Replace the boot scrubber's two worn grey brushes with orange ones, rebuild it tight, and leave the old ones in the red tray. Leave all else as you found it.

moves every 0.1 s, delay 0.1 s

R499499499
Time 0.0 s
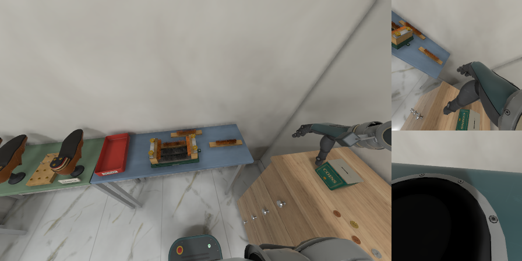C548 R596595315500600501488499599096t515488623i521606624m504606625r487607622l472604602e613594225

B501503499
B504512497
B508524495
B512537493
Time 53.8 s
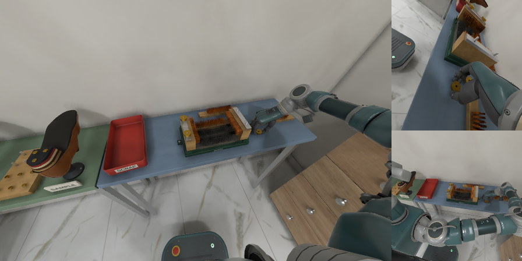C548 R575619355500600501400500503024t515527624i524565625m506567625r490543556l478542551e611550281

Rt500493500i500505500m500506500r500498502l500499501
Rt500493500m500506500r500498506l501498505
Rt500493500i500504500m500505500r500499505l500499504
Rt500495500r500499503l500499503
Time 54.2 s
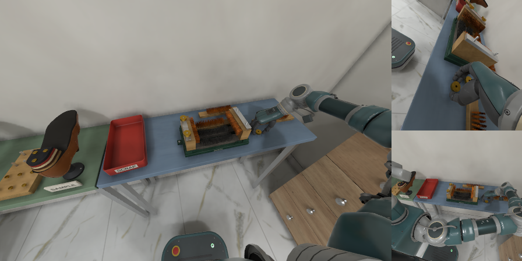C548 R575619356500600501400500503032t515523624i524569625m506571625r490541558l478540553e611550281

Ri500503500r500500502l500500502
Rt500499500m500502500r500500505l501499504
R499500498t500506500i500498500m500498500r500500504
Rt501512499i500495500m500495500r500500499l501500499
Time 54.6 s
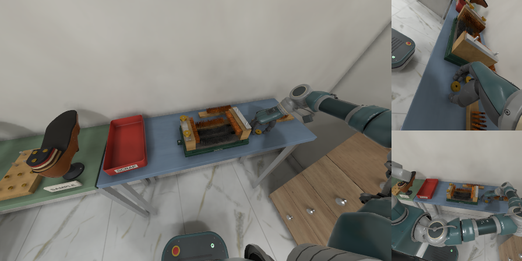C548 R575619356500600501400500503038t515520624i524572625m506574625r490540563l478539557e611550281

R499496498t501514498i499494499m500494499
R499486499m500495499
R497471499500502500500t499492502i500504501m500502501r500500502l500500502
R493455499500505500500t499489502i501506501m500503501l500500502
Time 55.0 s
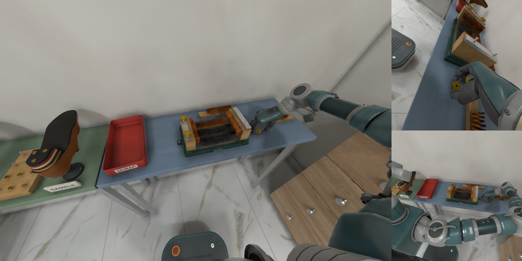C548 R575617355500600500400500502023t516530623i523567624m506569625r490540562l479539556e611550280

R485446499500512500500t499490502
R475444499500522500500t500497500i500502500r500500502l500500502e507485484
R466450499500530500500t500501500
R460460499500536500500i500499500l500500501
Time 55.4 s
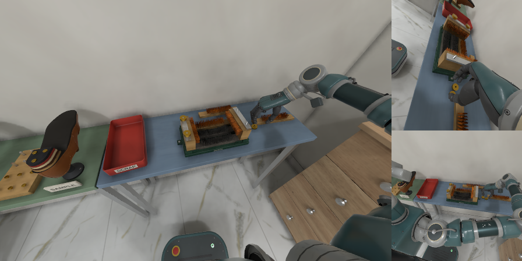C548 R570597355500600500402500520037t515520625i524572625m506572625r490540565l479539559e613545275

R458469499500538500500
R458477499500538500500
R460484498500536500500e495484504
R461487499500536501500e491479509
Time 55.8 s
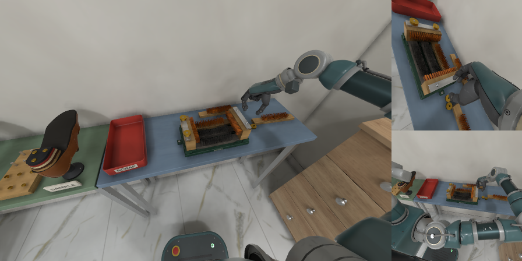C548 R554583355500600501425500566035t515522625i524572625m506572625r490540566l479539560e615540271

R461489499500536501500
R460493499500536501500
R460495499500537500500
R458496499500539500500
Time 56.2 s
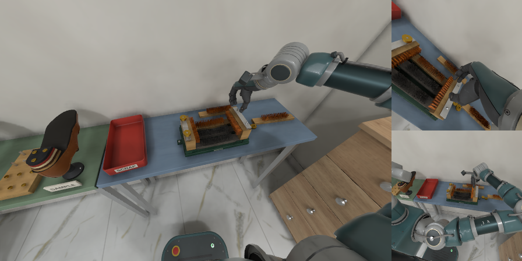C548 R538579355500600500466500594035t515522625i524571625m506572625r490540566l479539560e609530277

R454497499501542500500
R450500499500545500500
R446503499500550501500
R443506499500553501500e406481544
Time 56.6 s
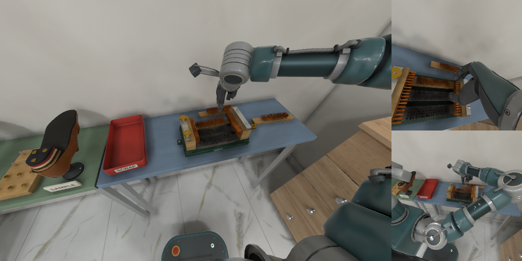C548 R520578354500600500524500597035t515522625i524571625m506572625r490540566l479539560e588516294

R441509499501554500500e401492537
R442512499501553499500e405507529
R448516498500548500500e417519521
R459517498500538500500
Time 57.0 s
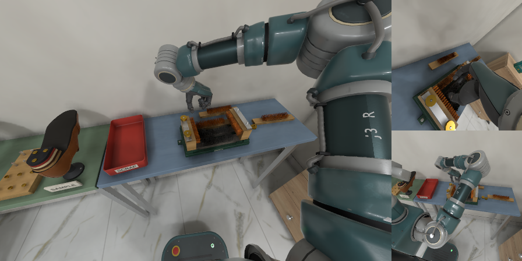C548 R497582354499600501584500554035t515522625i524571625m506572625r490540566l479539560e549513309

R475516498500523500500
R489516498501511500500
R497515499
R499513500
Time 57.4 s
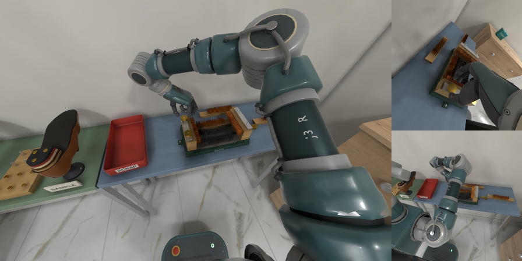C548 R485589353500600501598500518035t515522625i524571625m506572625r490540566l479539560e531521313

R500507500
R500502499
hold
hold
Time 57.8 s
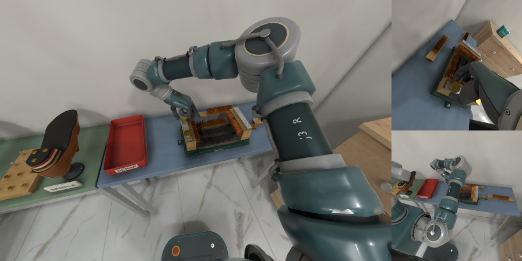C548 R485593354500600501598500518035t515522625i524571625m506572625r490540566l479539560e531523314

R499500498t500506500i500496500m500495500
R499500497499499500500t500507500i500495500
R499500497499498500500t500506500i500495500m500494500
R499500497499497500500t500502499i500498500m500498500
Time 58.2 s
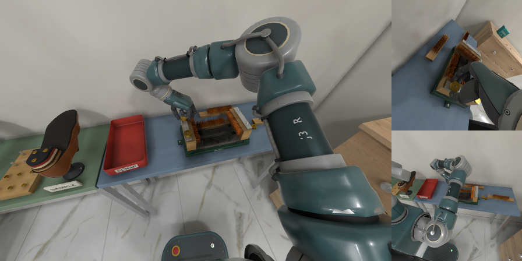C548 R485593353499600501598500519026t515526625i524567625m506568626r490540566l479539560e531523314

R500500497500493500500t500507498i500499500m500498499r500500499l500500499
R500500498500487500500t500512497i499496499m500495498r500500497l500500497
R500500498500476500500t500514496i499495498m500494497l501500497
R500500498500466500500t499515495i499494498m500494497r500500497e520489496
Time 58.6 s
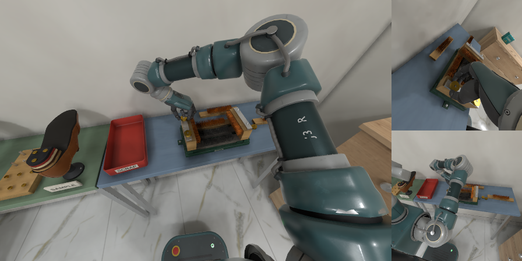C548 R484593353499600500595501532022t517529624i523566625m506566625r491540564l478539558e533522313

R500500498500455500500t499517495i499493498m500493497r500500497l501501498
R500499499500448500500t499518494i499492498m500492497l501500498
R500499499500444501500t499520493i499491497m499490496r499500497l500500498e547494493
R500499499500443501500l500500498
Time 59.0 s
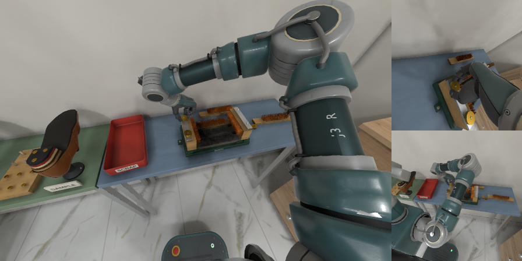C548 R484593353500600500556501583021t516530624i523565625m506566625r491540561l479540555e544518312

R501499499501443500500r500501497l500500498e552504491
R500499499501444500500m500491497l500501498
R500499499501447500500
R500499499500451501500r499501498l500501498e536511490
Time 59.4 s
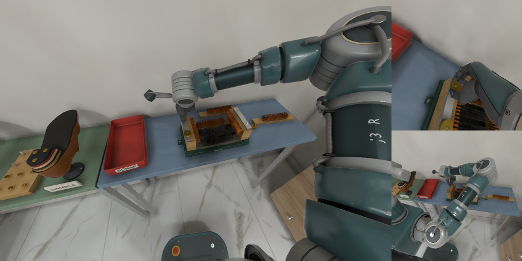C548 R484593352500600500479500598021t516530624i523565624m506566624r490541558l479540553e564519309

R500499500500455501500
R500499500501459501500e520513495
R499499500501462501500r500502499l500501500
R499499500500463501500
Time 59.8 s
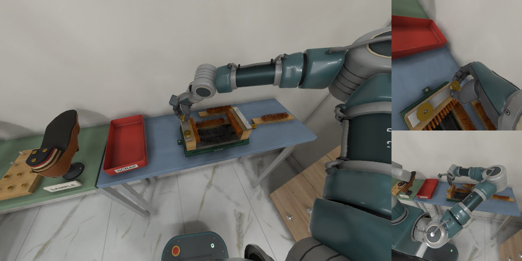C548 R484593352500600500426500568021t516530624i523565624m506566625r490542556l478541551e576523306

R499499500500463501500
R499499500500461501500
R499499500500458500500
R498499500500454500500e482529515
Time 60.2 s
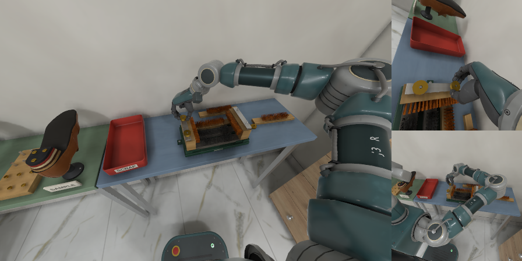C548 R485593353500600501402500520021t516530624i523565624m506566625r490543556l478542551e579535308

R498499500500449500500
R498499500500446500500e460520519
R498499499499449501500
R497499499499468501500
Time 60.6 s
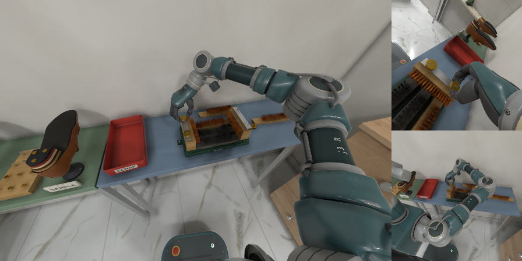C548 R485593353500600501413501451021t516530624i523565624m506566625r490543556l478542551e568546315

R497499498499487500500
Re494496501
Rt498520493i499492498
hold
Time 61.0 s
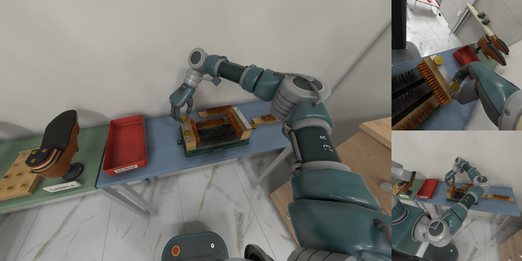C548 R485593353499600500425500434021t516529624i523565624m506566624r490543556l478542551e561547317

hold
R498499499500505500500t499515496i499495499m500494498
R498498499500512500500t500504499i500499499m500498499
R498498498501528500500t500499500i500501500m500501500
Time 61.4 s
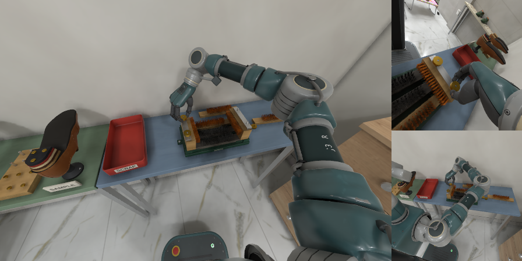C548 R485593353499600500422500438021t515529624i524565625m506566625r490543556l478542551e561546317

R498499499500541500500t501499500i500502500m500501500
R499499498500532500500t501499500i500502500m500502500e525493490
Rt501499500i500503500m500503500
hold
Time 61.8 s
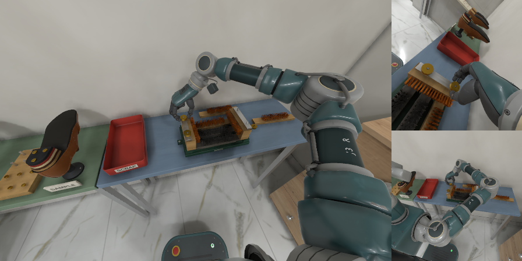C548 R484593353500600501403500476026t515526624i524567624m506568625r490543556l478542551e572545313

Rt501499499i499500500m500501500
Ri500499500
Rm500499500
hold
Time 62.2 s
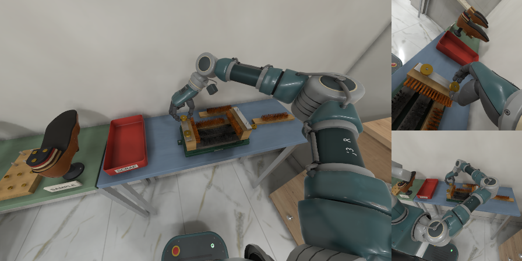C548 R484593353500600501403500476029t516525623i524568624m506569625r490543556l478542551e572544313

R500500499t499499501i500501501m500500501r500499502l500500503
Ri500502501r500498506l501498505
Rt499499501m500501501r500498504l501497504
Rt500499500i500502500m500501500r500498506l501498504
Rr500499505l500499504
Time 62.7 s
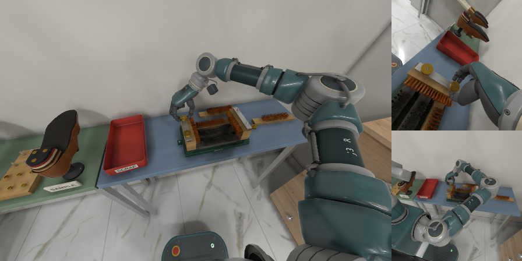C548 R485593353500600501403500476031t515524624i524569625m506570626r490541560l478540555e573544313

R494500502501500496500l500500503
R484501508502501490500r500500502
R475502508503500488500r500500501
R474501501502500492500e469489508
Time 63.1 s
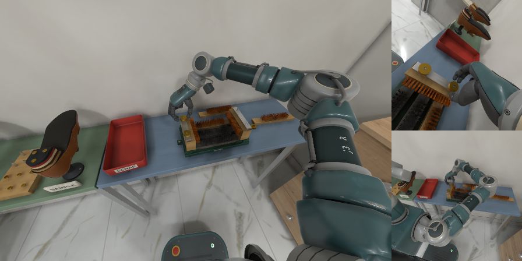C548 R482593354506600502403506476033t515523624i524571625m506570626r490540565l478539559e567543314

R479500491501500496500t500505500
R486499482t502507500
R495499477t505508500
R506499476t509507500
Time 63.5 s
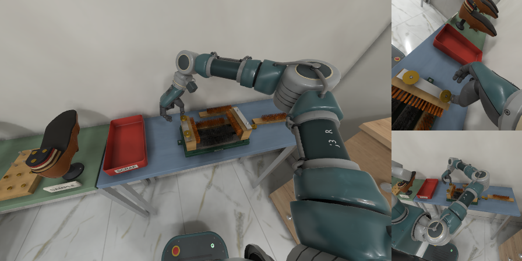C548 R475594353514599504404514476036t508520624i524571625m506570626r490540566l478539559e559539316

R516500482t513503501
R521501494t510498501
R518501506t503495501
R512500515t499495500e501501500
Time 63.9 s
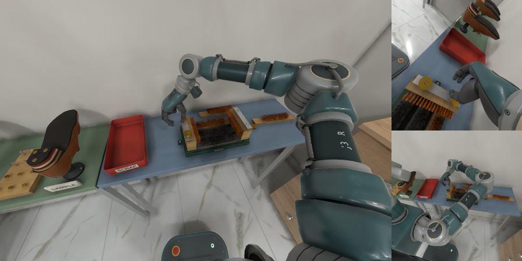C548 R480594347514599504404514476027t519529624i524571625m506570626r490540566l478539559e566539315

R502500518t496496500
R492499519t494496500
R483499513t492499500
R478499503t493503499
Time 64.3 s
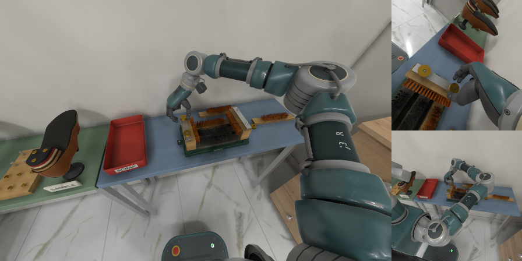C548 R482594354514599503404514477036t520519625i524571625m506570626r490540566l478539559e564539315

R480499492t495506499
R485499482t499507499
R495499477t502508499
R505499477t507507500e514494495
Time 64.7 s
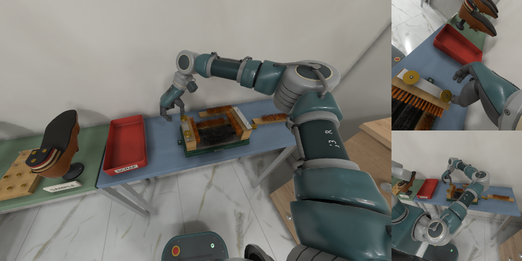C548 R475594353514599504404514477036t507519624i524571625m506570626r490540566l478539559e560539316

R515500483t510503501
R520500494t510497502
R519502506t507493502
R514502515t503490502
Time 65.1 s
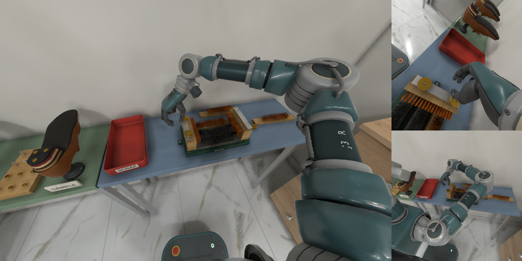C548 R479593347513599504404514476022t516533623i524571625m506570626r490540566l478539559e566538315

R504501519t499489502
R493501519t495491501
R483500513t493495500
R478499503t492500500
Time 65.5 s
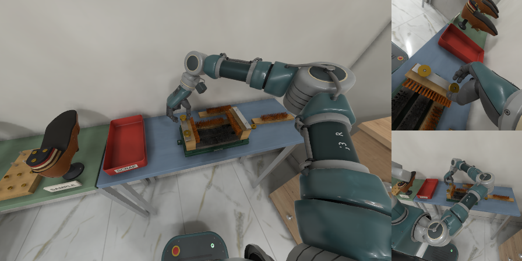C548 R481594354514599503404514477036t522519625i524571625m506570626r490540566l478539559e564540315

R480499492t494505499e487496503
R485499483t497509499
R494499477t502511499
R505499476t507510500
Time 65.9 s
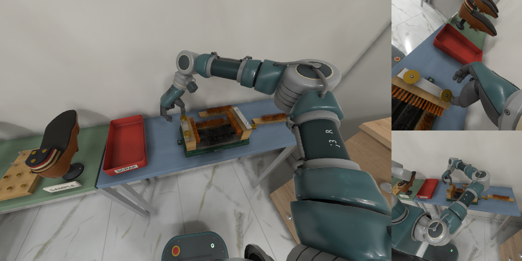C548 R475594353514599504404514477040t507516624i524571625m506570626r490540566l478539559e559539316

R514499482t513507501
R521500491t516499502
R520501504t512494502
R514502516t506490502
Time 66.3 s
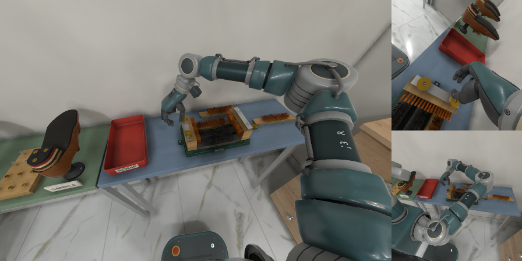C548 R479593347514599504404514476022t515533623i524571625m506570626r490540566l478539559e566538315

R503501520t501490502
R492500518t497493501e485502505
R484500511t495496500e481500506
R479499503t493501499e481498505
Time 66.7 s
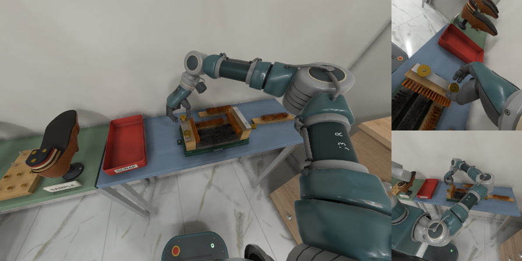C548 R481594354514599503404514477036t524519625i524571625m506570626r490540566l478539559e564540315

R479499492t493506499
R484499482t495511499
R493499476t500514499
R503498475t508514499
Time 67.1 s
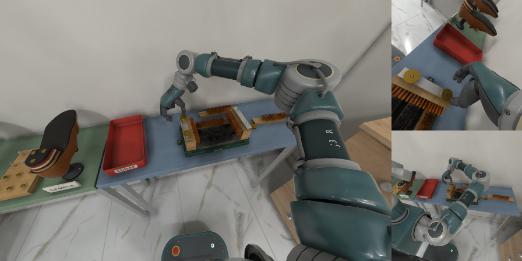C548 R475594353514599504404514477042t507513624i524571625m506570626r490540566l478539559e559539316

R514499481t513509500
R521500491t516501502
R520501505t509497501
R512501515t504495501e502503500
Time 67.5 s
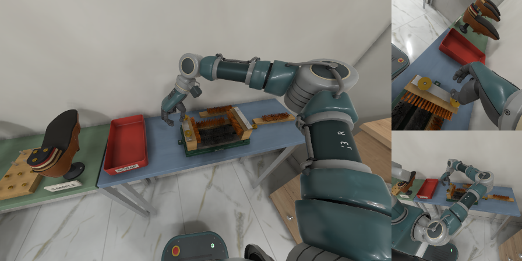C548 R480593347514599504404514476025t517531623i524571625m506570626r490540566l478539559e566538315

R501501519t501495501e492502503
R491500518t497496501e483501506
R483500511t495499500
R478499501t495503500
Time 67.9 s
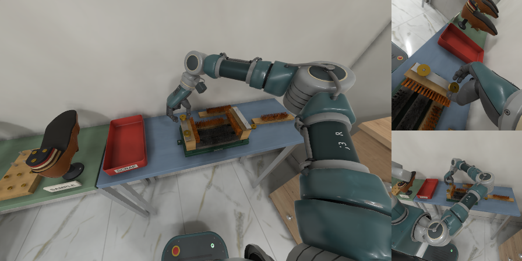C548 R481594354514599504404514477035t521520625i524571625m506570626r490540566l478539559e564539315

R480499490t497506500
R486499481t501508499
R496499477
R507500478t506501500
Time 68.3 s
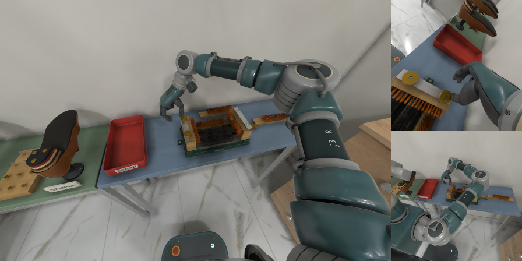C548 R475594353514599504404514476030t510525624i524571625m506570626r490540566l478539559e560539316

R515500485t505497501
R520501495500500501500t503494501e518499494
R520499506499500505500t500493501
R518497516497500512500t498494501
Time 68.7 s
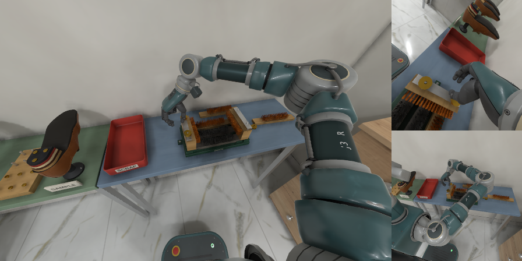C548 R480594347513599504404514476028t518527624i524571625m506570626r490540566l478539559e566538314

R513498516497500512500
R507499508498500507500t497499500
R500499500t498501500
hold
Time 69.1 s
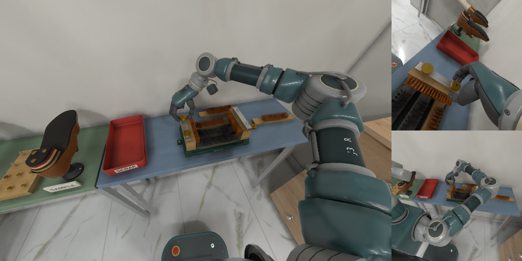C548 R485593353500600500403500476034t516522625i524571625m506570626r490540566l478539559e572544312

hold
hold
Rt500504500i500498500m500497500
R499499499t500506500i500495500m500495500
R499498499t500506500m500495500
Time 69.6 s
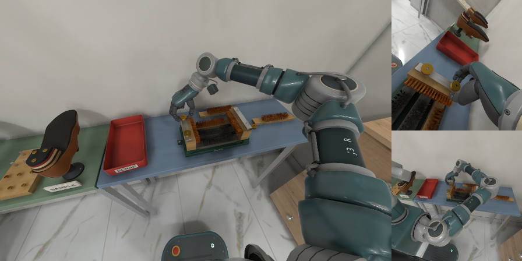C548 R485593353499600500403499476032t515524625i524570625m506570626r490540566l478539559e573544313

Ri500495500m500496500
R499498498t500508498i499498499m500496498
R499498498501499500500t501517495i499495498m500492497r500500497l501500497
R499498499t502523492i499492497m500490495
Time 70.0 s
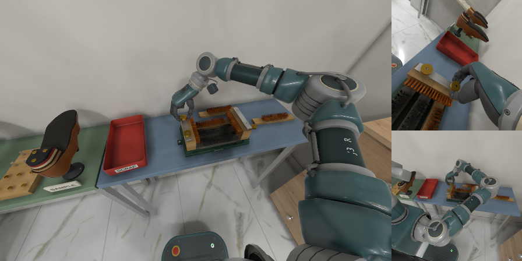C548 R485593353499600500403500476024t515527625i524565625m506566626r490540566l478539559e573544313

R499498499r500500497
R499497499500499500500t501518494i499492498m499489496r500500497l501501498
R499496499500496500500t501514496i499493499m499490497l501501498
R499497499500487500500r500500497l500500498
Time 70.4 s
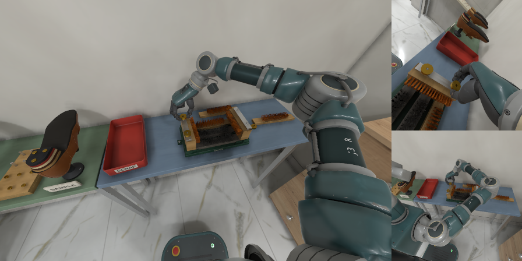C548 R485592353499600501403500475021t515530624i524565625m506566625r490540562l479539556e572544313

R499499499500477500500t501515496r500500497l500500498
R498501499500465500500i499494498l500500498e468507512
R499501499500456499500
R499499499500452499500r500501498l500501498
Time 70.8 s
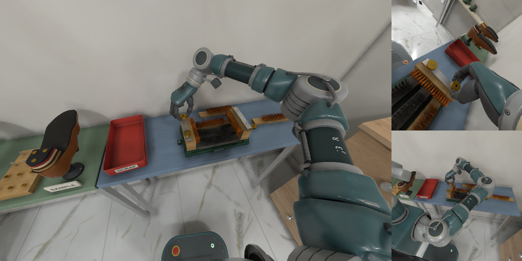C548 R485592353499600501416500446021t515529624i524565625m506566626r490540559l479540553e565546316

R499499499500455500500t501517495i499494498e450500510
R499496499500471500500t501519494i499493498m500490496
R499493498500488499500r499501499l500501499
R499491498t501520494i499492498
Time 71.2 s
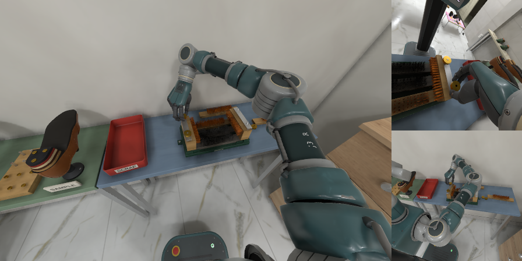C548 R485591353499600500459500409021t516529624i524565625m506566625r490541557l478541551e548546319

R499491499t501517495i499494498m500491496r500502499
R500494499t500513496i499495499m500492497
R500497499
Rt501514496
